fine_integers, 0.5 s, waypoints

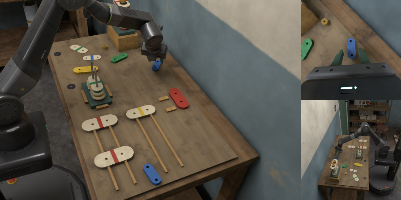R 709 192 66, 29 42 -86, 82 -57 0, 48. Camera 250 -843 823, 29 69 -67, 93 -36 4
70932,19192,6648,-24930,-12984,-6893,4764

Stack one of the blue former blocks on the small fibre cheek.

70916,19081,3191,-24932,-12986,-6893,4764
